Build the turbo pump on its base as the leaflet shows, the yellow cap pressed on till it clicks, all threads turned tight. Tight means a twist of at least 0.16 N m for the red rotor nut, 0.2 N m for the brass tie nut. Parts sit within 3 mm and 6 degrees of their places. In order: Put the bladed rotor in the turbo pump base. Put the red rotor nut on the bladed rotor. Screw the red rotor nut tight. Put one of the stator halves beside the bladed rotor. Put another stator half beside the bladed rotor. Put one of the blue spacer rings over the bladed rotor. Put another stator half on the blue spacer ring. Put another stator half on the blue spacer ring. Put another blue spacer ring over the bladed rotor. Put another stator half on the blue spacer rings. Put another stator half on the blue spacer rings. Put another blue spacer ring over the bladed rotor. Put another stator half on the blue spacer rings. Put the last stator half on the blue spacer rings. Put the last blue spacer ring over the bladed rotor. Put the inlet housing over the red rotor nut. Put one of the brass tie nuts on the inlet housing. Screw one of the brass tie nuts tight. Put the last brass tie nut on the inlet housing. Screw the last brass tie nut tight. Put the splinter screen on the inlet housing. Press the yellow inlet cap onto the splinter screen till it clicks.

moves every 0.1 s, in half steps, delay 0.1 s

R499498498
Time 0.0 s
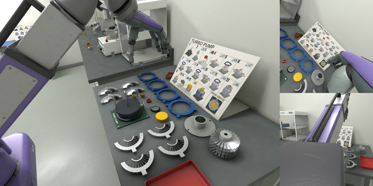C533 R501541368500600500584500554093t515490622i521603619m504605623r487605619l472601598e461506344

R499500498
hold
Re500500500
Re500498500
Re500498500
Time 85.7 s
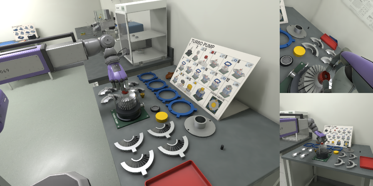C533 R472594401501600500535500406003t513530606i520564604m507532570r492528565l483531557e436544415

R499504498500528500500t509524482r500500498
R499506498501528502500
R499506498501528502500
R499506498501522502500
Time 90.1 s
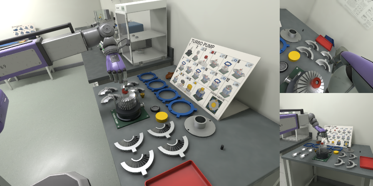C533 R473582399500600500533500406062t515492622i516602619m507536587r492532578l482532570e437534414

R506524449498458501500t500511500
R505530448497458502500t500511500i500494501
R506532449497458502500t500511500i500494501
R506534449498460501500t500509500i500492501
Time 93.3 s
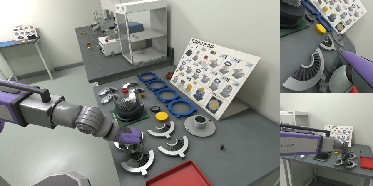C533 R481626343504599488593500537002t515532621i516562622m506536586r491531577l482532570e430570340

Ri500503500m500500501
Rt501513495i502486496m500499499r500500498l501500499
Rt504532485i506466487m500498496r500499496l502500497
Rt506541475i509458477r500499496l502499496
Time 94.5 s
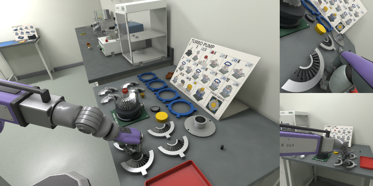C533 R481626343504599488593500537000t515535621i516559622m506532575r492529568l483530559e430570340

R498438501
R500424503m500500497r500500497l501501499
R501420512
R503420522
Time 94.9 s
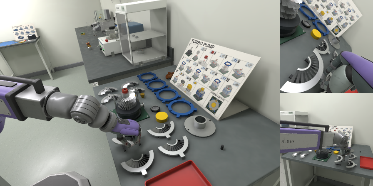C533 R481616343504599488593500537000t515535621i516559622m507531572r492529565l483530557e429562340

R507428544
R511440571
R514460593503502500500
R516484606
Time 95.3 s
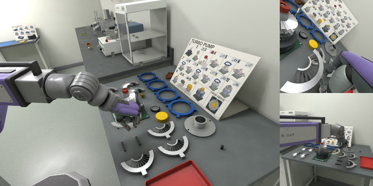C533 R482602351504599488593500536000t515535621i516559622m507532571r492528564l483531556e430550347

R513510596
R507532566
R504534534
R501520512
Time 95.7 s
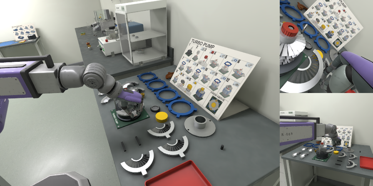C533 R484604370504599489593500536000t515535621i516559622m507532571r493528564l483531556e433551361

hold
hold
hold
R497508507500502500500
R496520512
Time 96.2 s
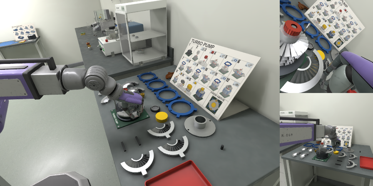C533 R485605371504599489593500536000t515535621i516559622m507532571r493528564l483531556e433553363

R497526517498504501500
R498526514
R497526510
R498524504
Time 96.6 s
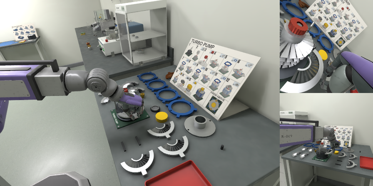C533 R484610373503599488594501534000t515535621i516559622m507532571r493528564l483531556e433557366

R497514500
R499506498
hold
hold
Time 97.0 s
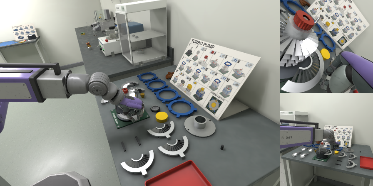C533 R484613374503599488594501534000t515535621i516559622m507532571r493528564l483531556e432560366

hold
R498498501
R496498505
R496498508
R495498511
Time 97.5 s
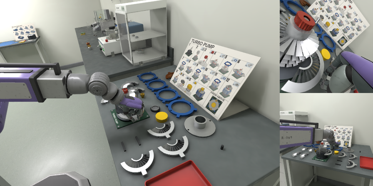C533 R484613374503599488594501534000t515535621i516559622m507532571r493528564l483531556e432560366

R495498511
R494498512t508541474m500501499r499501498
R494498512
R495500511
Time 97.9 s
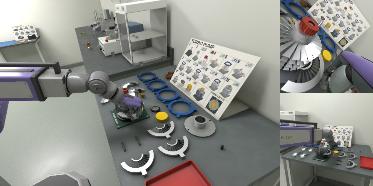C533 R483613377503599488594501534000t515535621i516559622m507532570r492529564l483531556e432560368

R495500511
R494500512
R494498512
R495498511
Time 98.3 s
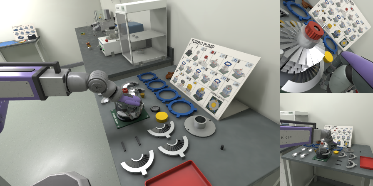C533 R482614379503599488594501534000t515535621i516559622m507533570r492529564l483531556e431560370

R495498511
R495498511
R494498512
R494498512
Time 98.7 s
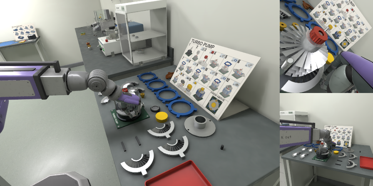C533 R481613381503599488594501534000t515535621i516559622m507533570r492529564l483531556e430560372

R494498512
R495498511
R495498511
R495500511
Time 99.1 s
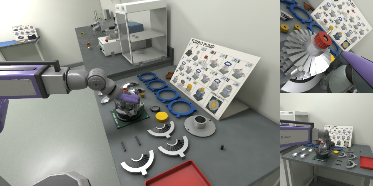C533 R480613384503599488594501534000t515535621i516559622m507533570r492529564l483531556e429560374

hold
R497498502
R499498498
hold
hold
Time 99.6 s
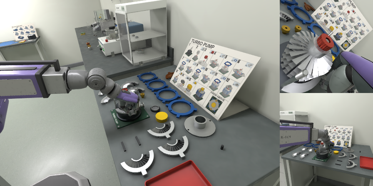C533 R480613385503599488594501534000t515535621i516559622m507533570r492529564l483531556e428560375

Rt509541474i509459477l500500501
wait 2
Rt505524488i505475490r500500499
R500498497t500502499i500497499r501500500l501500500
Rt500499500i500499500r501500500
Rt500499500i501500500r499500500
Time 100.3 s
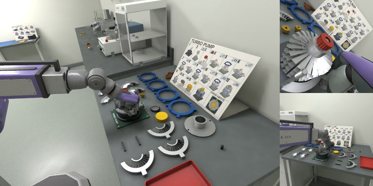C533 R480613384503599488594501534000t515534621i516561622m507533570r493529564l483531556e428560374

Ri500499500r499500500
Rt500500499i499500500
Rt500496499i499503500
Rt501492500i499508501m500500506r500501504l500500506
Ri499509501m500501506r500501506l500499507
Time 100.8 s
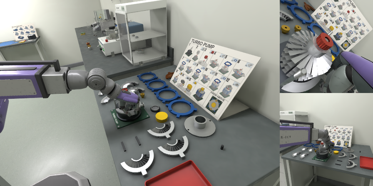C533 R480613384503599488594501534002t515531621i516563622m507533570r492529564l483531556e429560374

Rt500496501i499505501m499502508l500500507
R500498497i500501500m499501505r500500506l500500506
R504488485t500501500m499500507r499500505l500502508
R509474471t500501500m500501506r499500505
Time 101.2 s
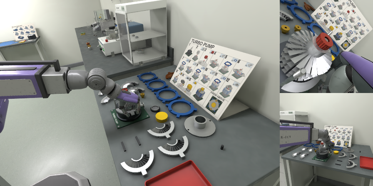C533 R480613384503599488594501534012t515525622i515569623m506534579r492530573l482531565e429560374

R510446473m500502507r499501503l500502504
R505420487m500501503r500501502l500501502
R500404497m500501502r500501501
R499402498m500501501
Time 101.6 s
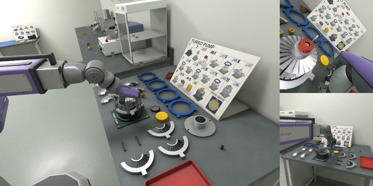C533 R482602380503599488594501534011t515526622i515569623m506535586r491531578l482532570e430552371

R499402498
R497404502
R491414521497500500500
R483430546493500497500
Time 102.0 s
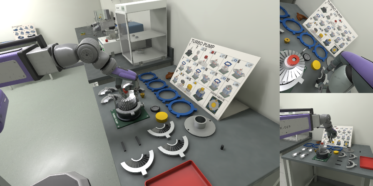C533 R481583380503599488594501534012t515526622i515569623m506536587r491531578l482532570e430536371

R473470573488500496500
R467516592487500495500
R462548600485498496500
R462558600487498495500
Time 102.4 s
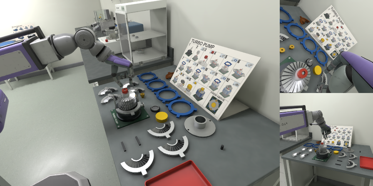C533 R476579395506598480594501533012t515526622i515569623m506536587r491531578l482532570e425531384

R459560595487498495500
R455560593487498495500
R449560592487498495500
R446558587485498493500
